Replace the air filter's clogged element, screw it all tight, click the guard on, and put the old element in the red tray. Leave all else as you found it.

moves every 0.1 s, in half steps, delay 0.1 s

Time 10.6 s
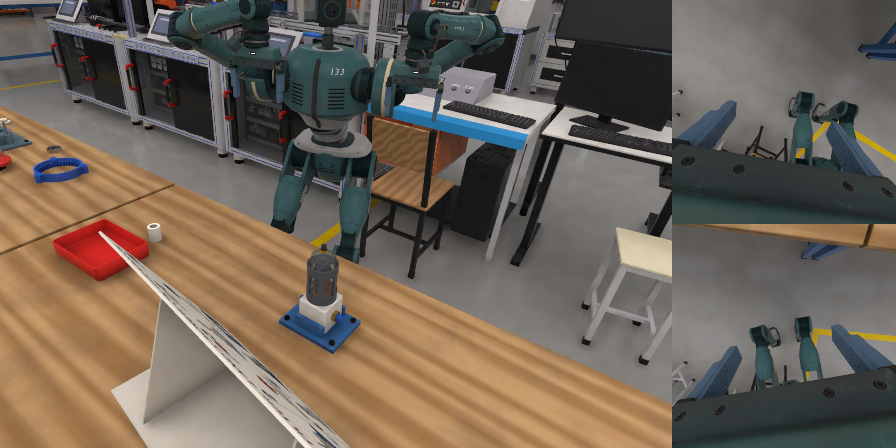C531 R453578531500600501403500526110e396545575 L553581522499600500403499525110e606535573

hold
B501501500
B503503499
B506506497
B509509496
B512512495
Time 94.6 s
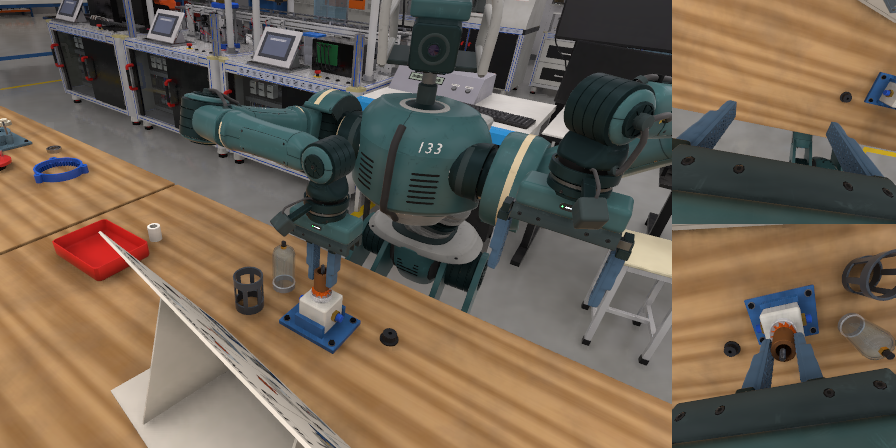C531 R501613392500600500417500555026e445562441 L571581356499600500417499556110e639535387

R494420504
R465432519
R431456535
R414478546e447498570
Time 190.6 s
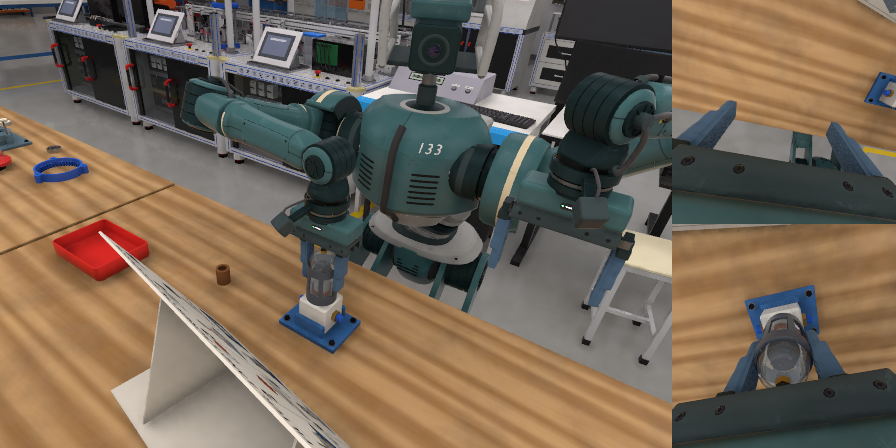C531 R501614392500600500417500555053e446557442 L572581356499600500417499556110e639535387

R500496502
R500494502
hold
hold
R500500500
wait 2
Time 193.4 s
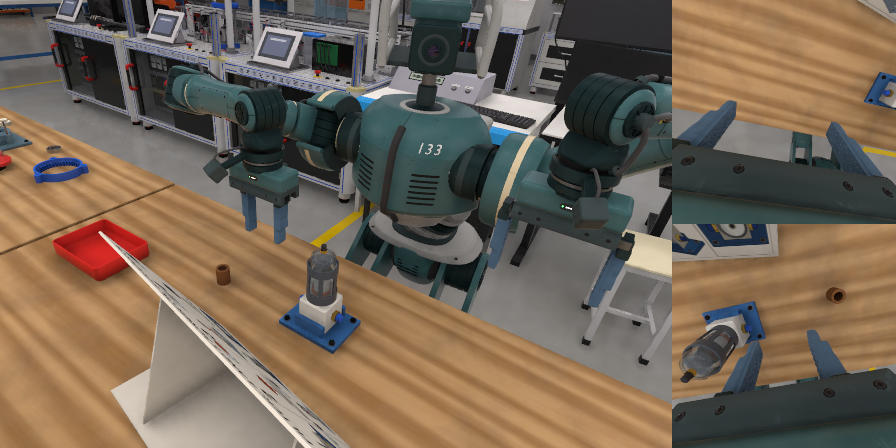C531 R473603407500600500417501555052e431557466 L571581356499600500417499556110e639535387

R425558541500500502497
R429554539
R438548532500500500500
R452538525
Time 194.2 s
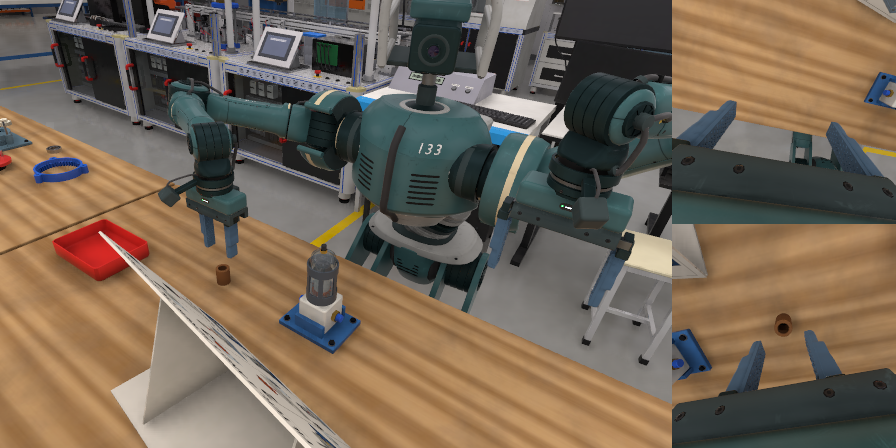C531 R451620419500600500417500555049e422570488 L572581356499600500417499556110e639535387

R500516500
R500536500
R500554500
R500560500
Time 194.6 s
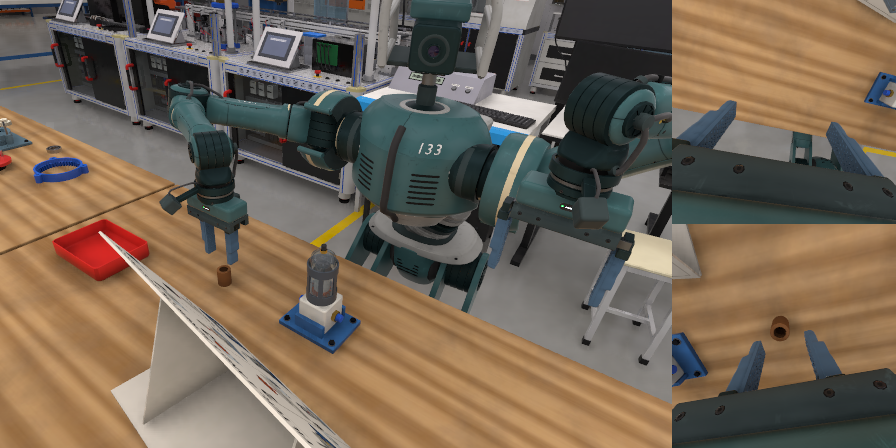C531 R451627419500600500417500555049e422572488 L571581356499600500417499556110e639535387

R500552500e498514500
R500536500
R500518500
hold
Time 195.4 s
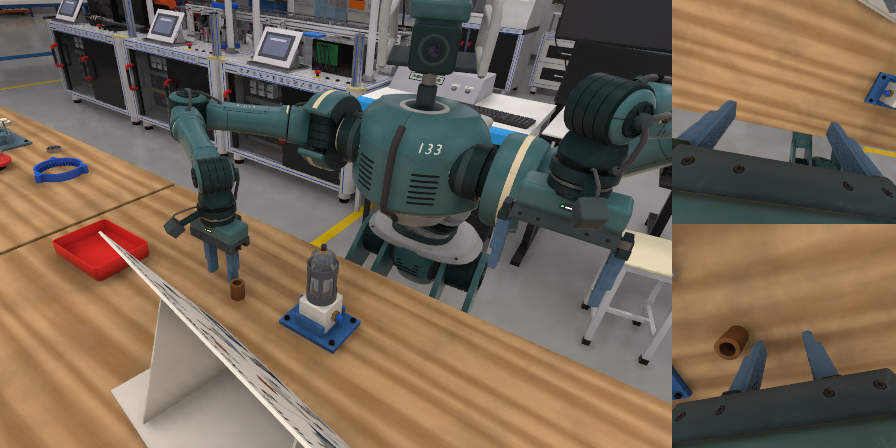C531 R451636419500600500417500555036e422575487 L571581356499600500417499556110e639535387

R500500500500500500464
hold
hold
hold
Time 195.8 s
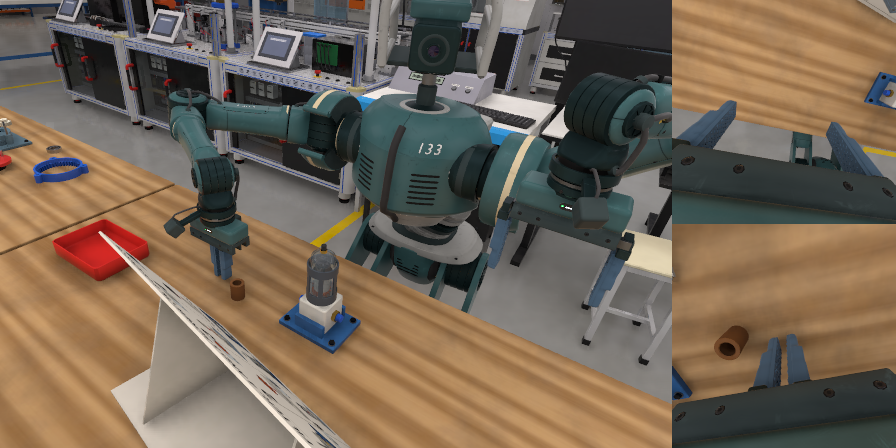C531 R451636419500600500417500555004e422575487 L571581356499600500417499556110e639535387

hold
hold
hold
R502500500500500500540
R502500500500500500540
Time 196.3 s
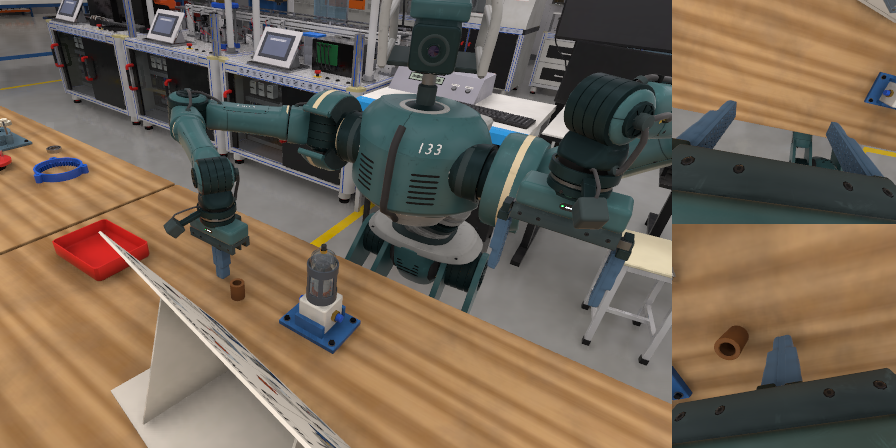C531 R451636419500600500417500555000e422575487 L571581356499600500417499556110e639535387

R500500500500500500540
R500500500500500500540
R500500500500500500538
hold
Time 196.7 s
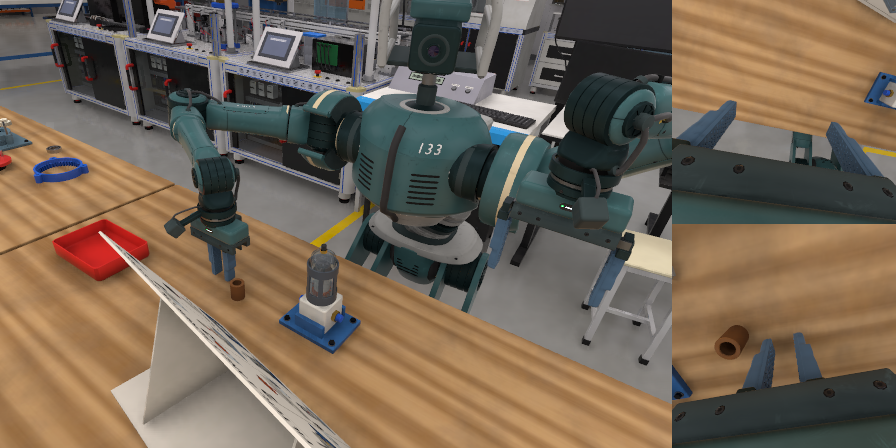C531 R452636419500600500417500555034e422575487 L571581356499600500417499556110e639535387

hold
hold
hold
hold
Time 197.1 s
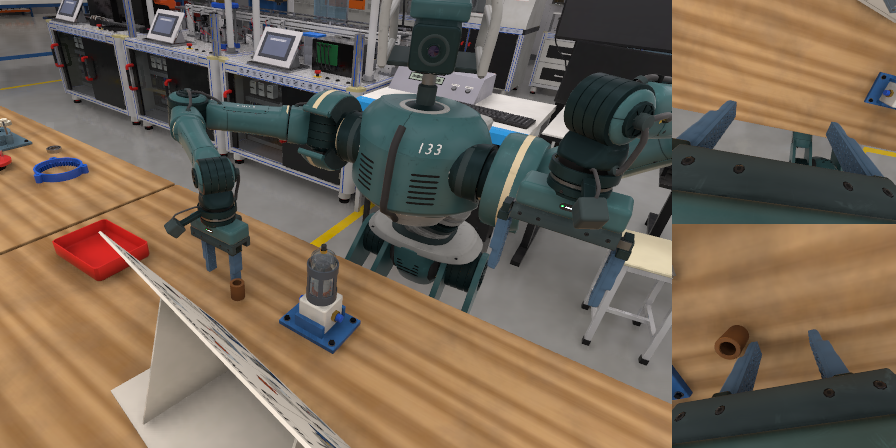C531 R452636419500600500417500555058e422575487 L571581356499600500417499556110e639535387

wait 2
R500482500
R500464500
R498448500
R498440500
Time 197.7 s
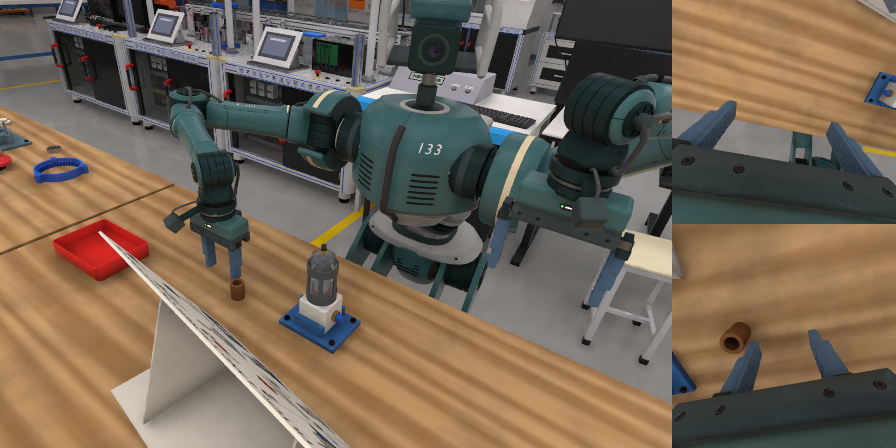C531 R452631419500600500417500555058e422573488 L572581356499600500417499556110e639535387

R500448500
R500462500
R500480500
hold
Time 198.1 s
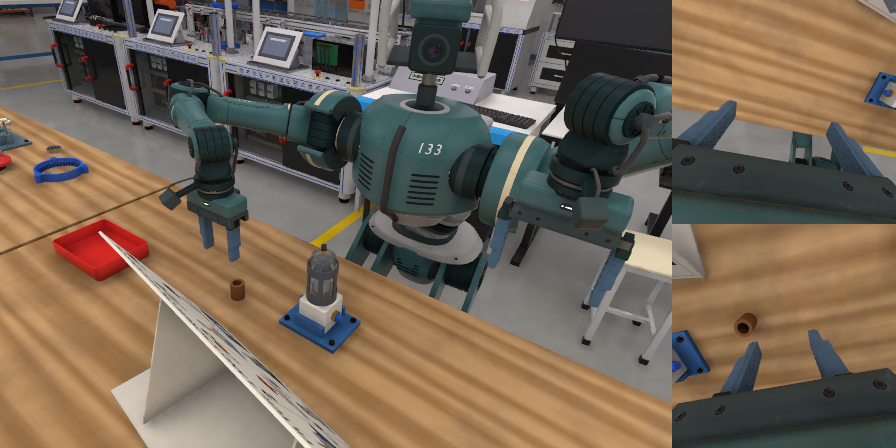C531 R451620419500600500417500555058e422570488 L572581356499600500417499556110e639535387

hold
hold
R509500489500500500497
R522500476500500500492
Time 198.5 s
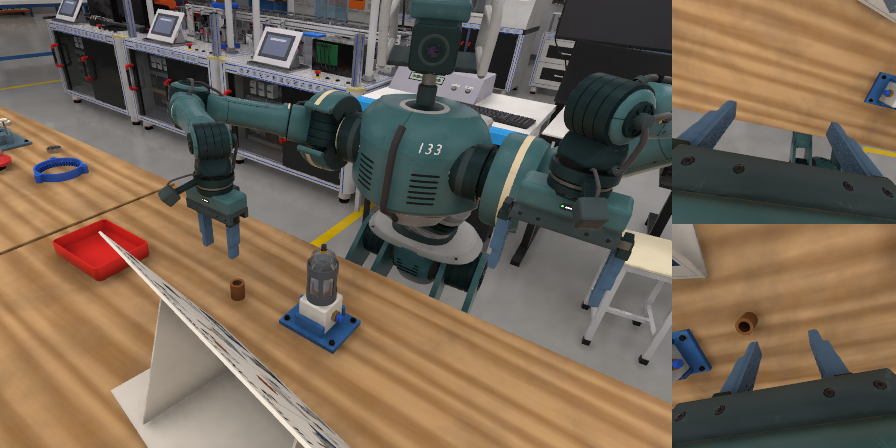C531 R452620418500600500417500555056e422570487 L571580356499600500417499556110e639535387

R533500464e509486453
R537502459
R531500464
R522500474
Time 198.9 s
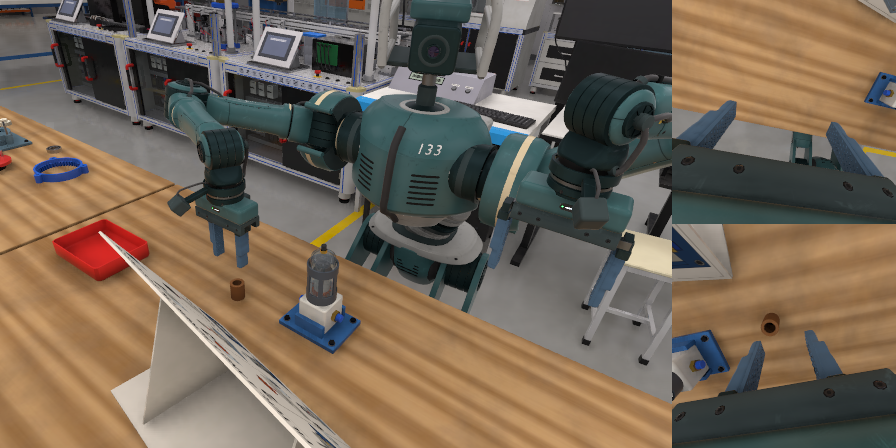C531 R459620410500600500417500555050e424568476 L572581356499600500417499556110e639535387

R511500485
R504500494500500500497
hold
hold
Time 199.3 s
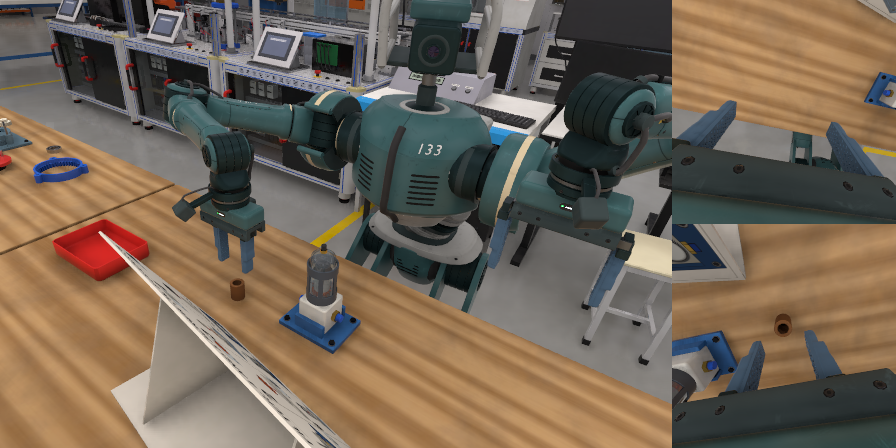C531 R461620408500600500417500555047e425567474 L571580356499600500417499556110e639535387

hold
hold
R500518500
R500536500
R500554500
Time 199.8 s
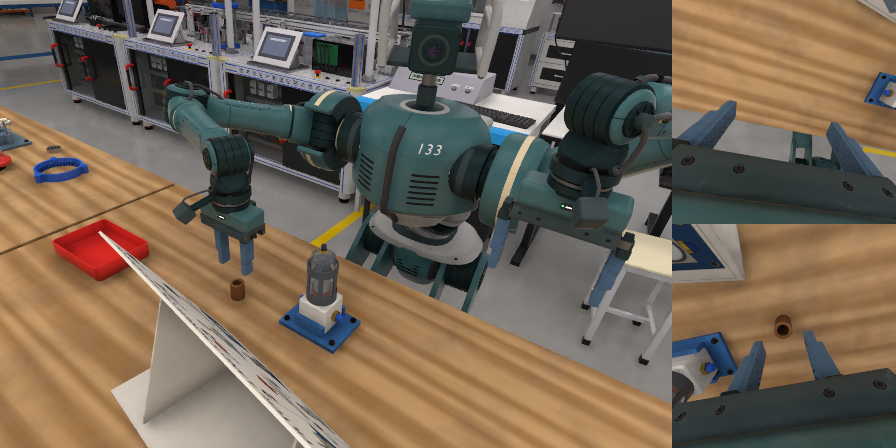C531 R461624408500600500417500555047e425569473 L572581356499600500417499556110e639535387

R500560500
R502552500
R502538500498500498500
R500520500
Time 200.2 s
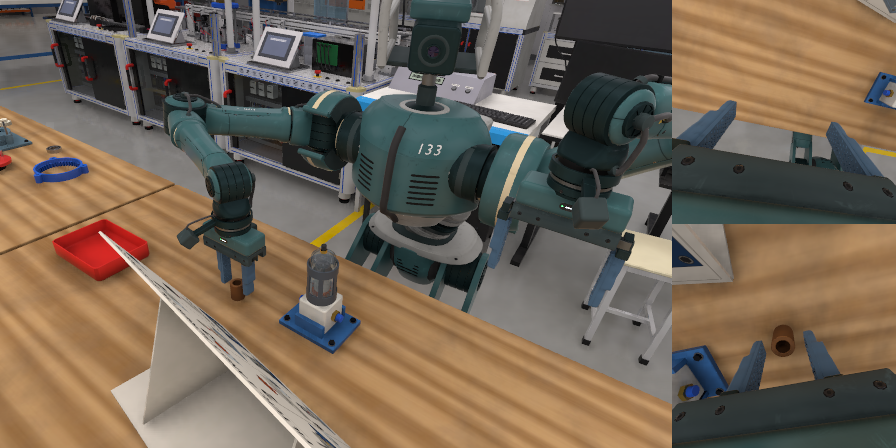C531 R461635408500600500417500555047e424574473 L572581356499600500417499556110e639535387

hold
hold
R500498500500500500460
R500498500500500500460
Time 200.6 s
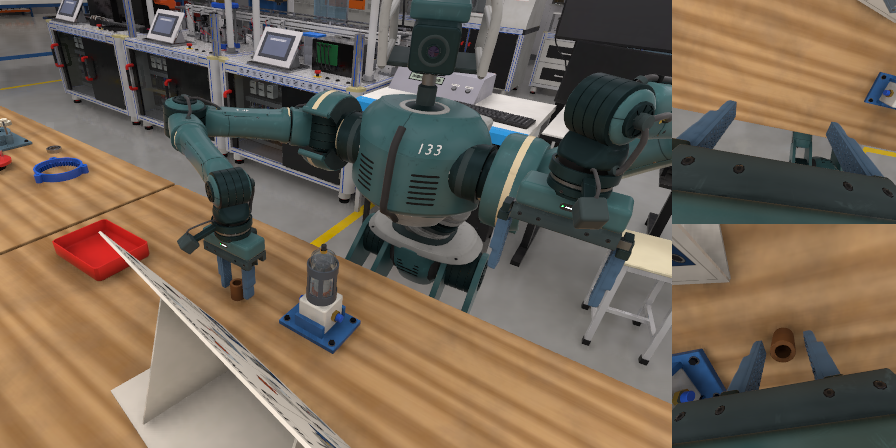C531 R461636408501600500417501556045e424575473 L572581356499600500417499556110e639535387

R500500500500500500460
R500500500500500502464
hold
R500500500500500500500
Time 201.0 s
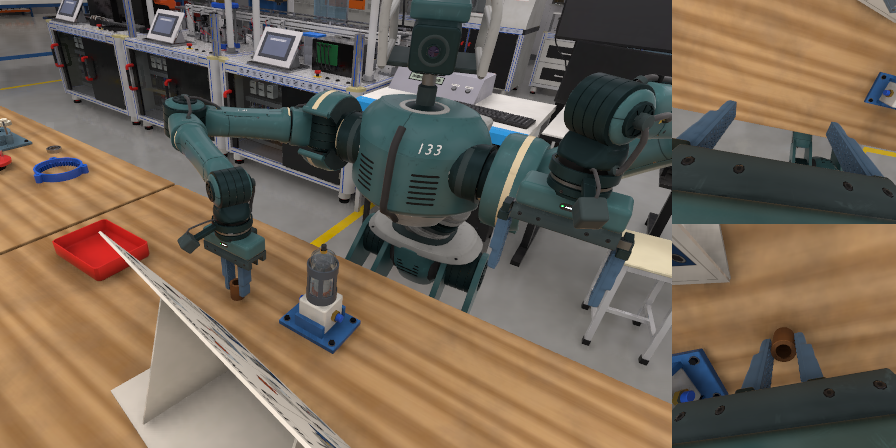C531 R461636408500600500417500556026e424575473 L572581356499600500417499556110e639535387

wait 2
R500480500e502484500
R494460502500502500500
R465452512500510500500
R432458523500516500500
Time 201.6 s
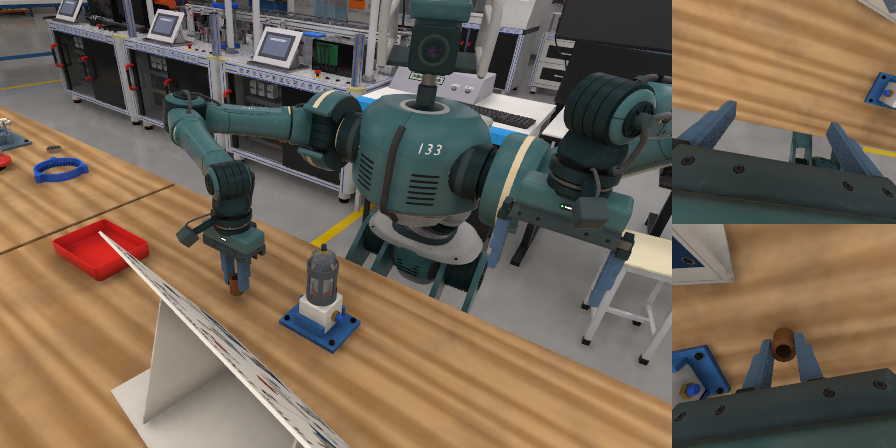C531 R460630408500600499418500557026e424571476 L572581356499600500417499556110e639535387

R411466532500520500500
R403474535502520500500
R399480535502518500500
R399482535500518502500
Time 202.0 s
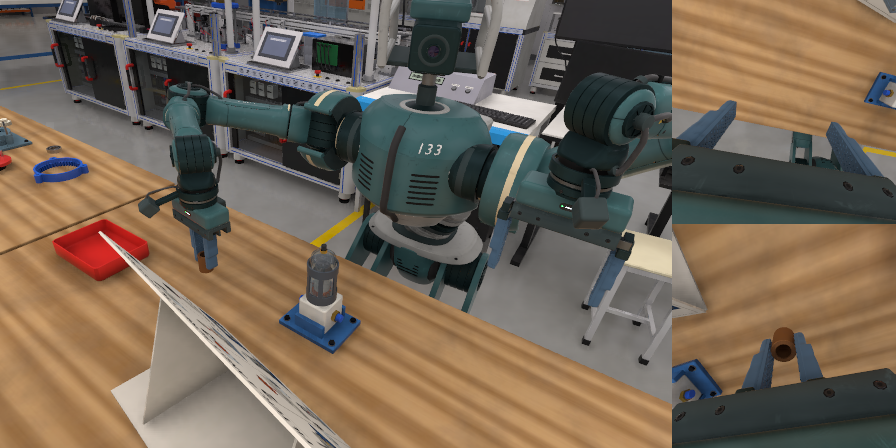C531 R440623416501600500427501568026e422572490 L572581356499600500417499556110e639535387

R399484535500520502500e500496550
R399484535500518500500
R399484535500518500500
R399486535500518502500
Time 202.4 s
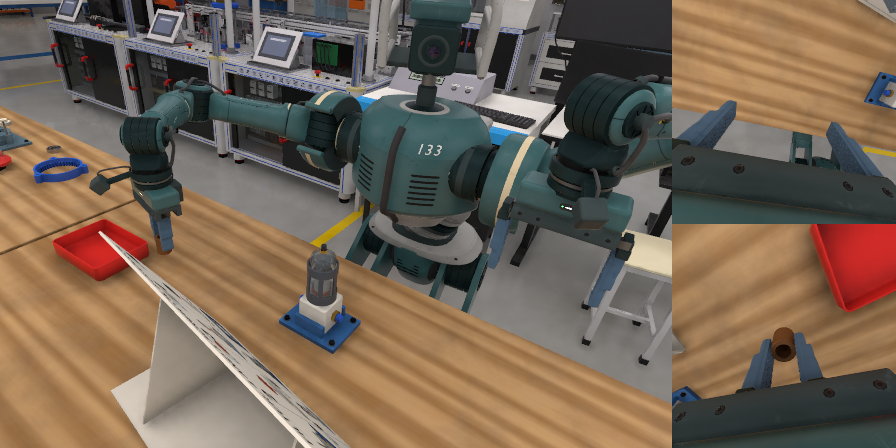C531 R418619424501600500437501577026e422572499 L572581356499600500417499556110e639535387

R397486535502518502500
R399486535502518502500
R403488533500518502500
R409488532500516502500
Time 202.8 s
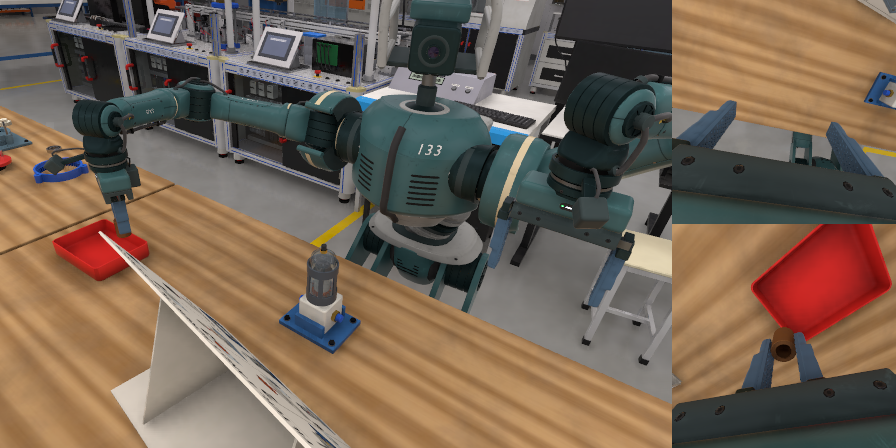C531 R396616431501600500448500585026e422572501 L571581356499600500417499556110e639535387

R430490523500512502500
R453494515500508502500
R475496508
R492498503500502500500
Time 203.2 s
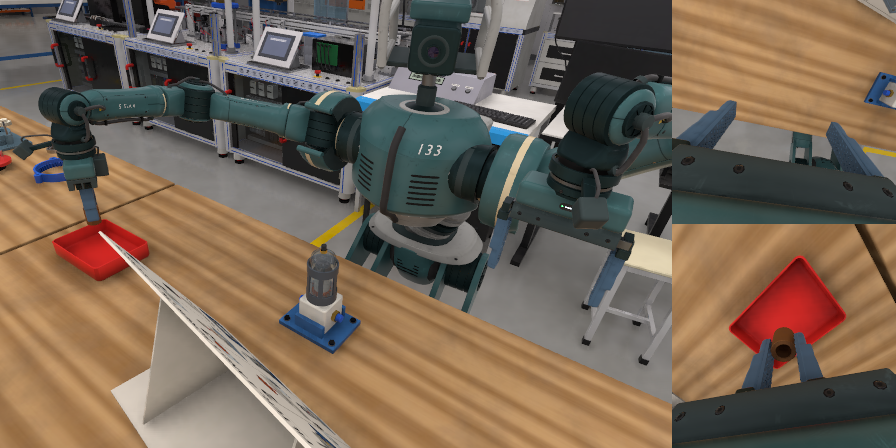C531 R383615436500600500455500589026e422572499 L572581356499600500417499556110e639535387

hold
R500500498
hold
R500504500
R500522500
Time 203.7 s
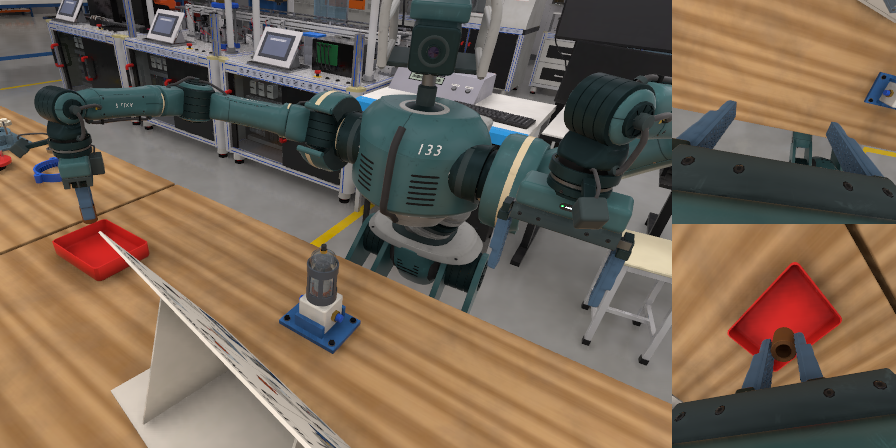C531 R382615436500600500456501590026e422572499 L571581356499600500417499556110e639535387

R500544500e500504506
R500564498e498512504
R500572498
R500564500
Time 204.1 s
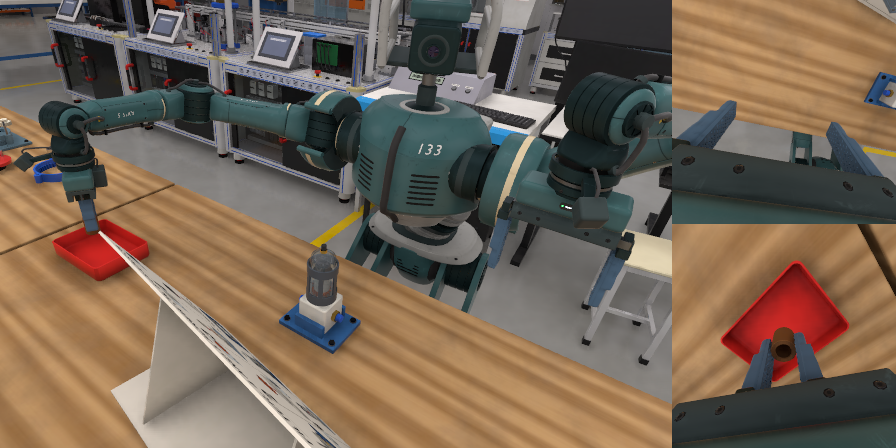C531 R382625436500600500456500590026e422575500 L572580356499600500417499556110e639535387

R500546500
R500532500
R500524500
hold
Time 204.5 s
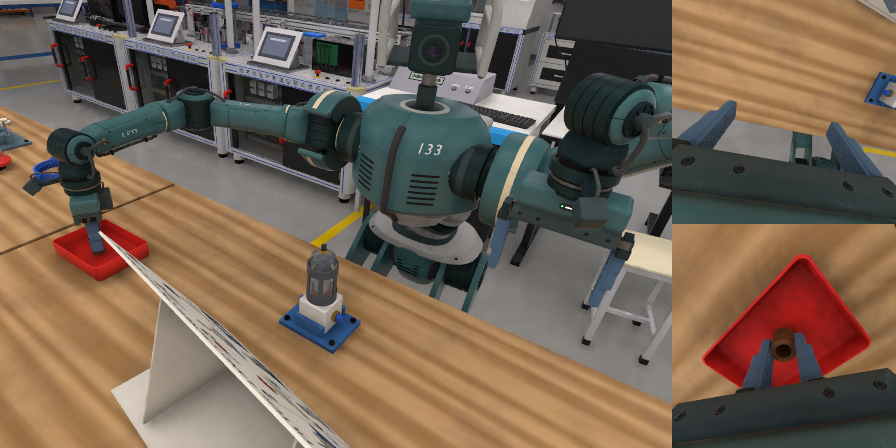C531 R382635436500600500456500590026e422578500 L572581356499600500417499556110e639535387

hold
hold
R500502500
hold
hold
hold
R500500500
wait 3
R500500500500500500522
hold
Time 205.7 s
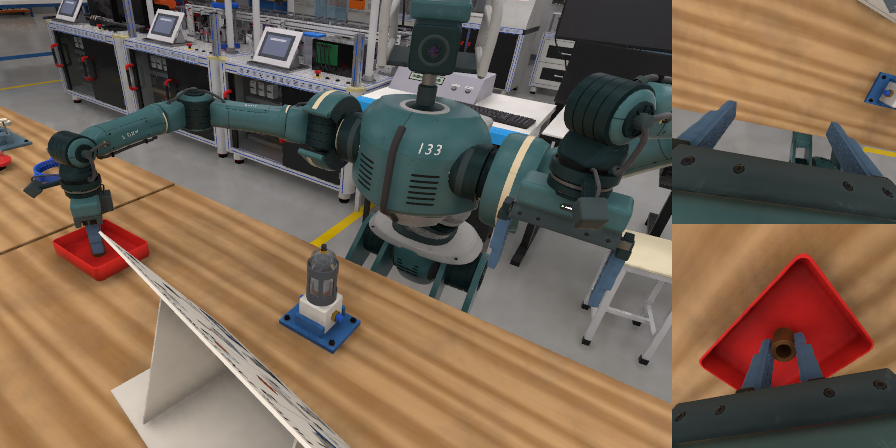C531 R382635436500600500456500590026e422578500 L572581356499600500417499556110e639535387

hold
hold
hold
hold
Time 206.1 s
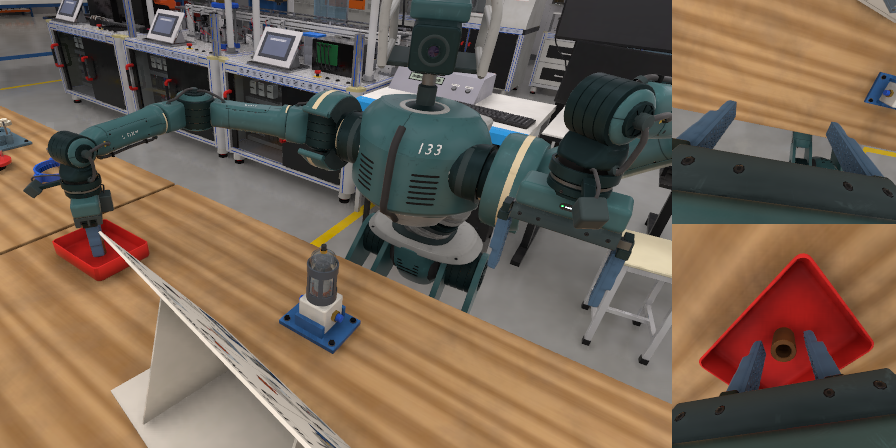C531 R382635436500600500456500590048e422578500 L571581356499600500417499556110e639535387

R500496500
R500482500
R500462500
R502434500
R506414502
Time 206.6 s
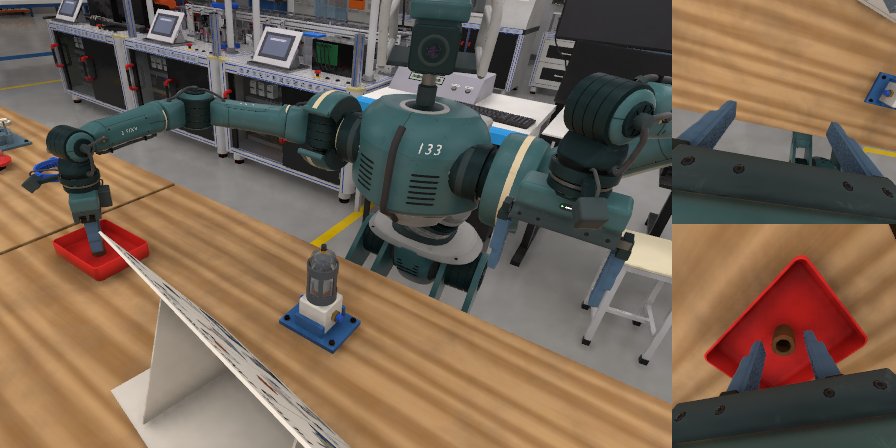C531 R382629436500600500456500590048e422575500 L571581356499600500417499556110e639535387

R521408512
R539414521
R554430528
R560450530
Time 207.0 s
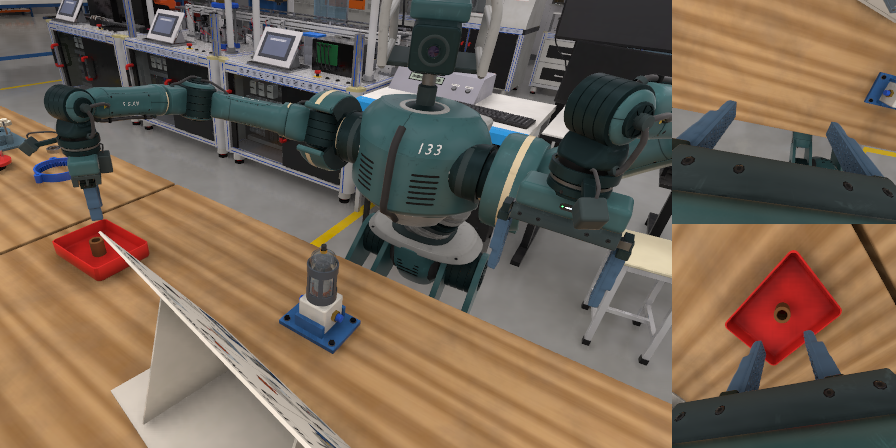C531 R388610439500600499456501590048e423571506 L572581356499600500417499556110e639535387

R550468526
R535482519
R517492509
R506498502
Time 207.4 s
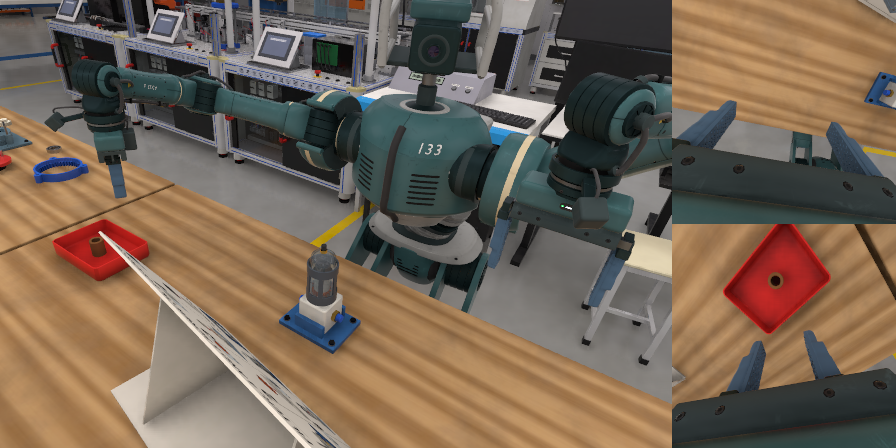C531 R398603444500600499456500590048e424571511 L572581356499600500417499556110e639535387

hold
hold
hold
hold
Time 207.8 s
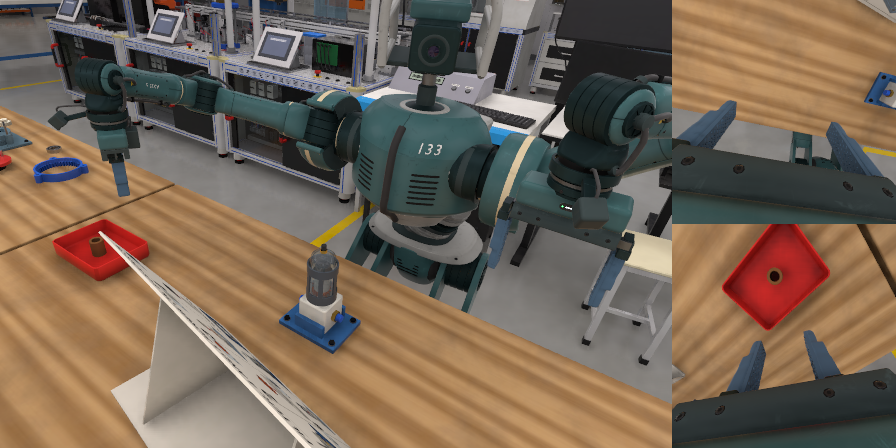C531 R398603444500600499456501590048e424571511 L571581356499600500417499556110e639535387

hold
hold
hold
hold
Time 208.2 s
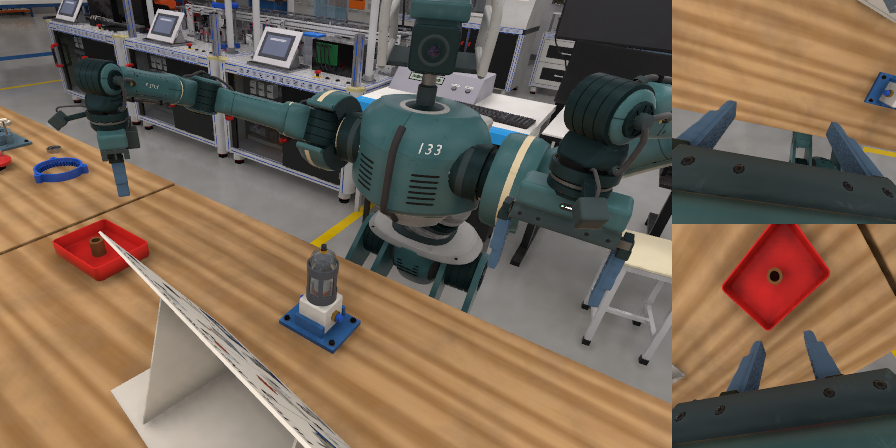C531 R398603444500600499456501590048e424571511 L571581356499600500417499556110e639535387

done
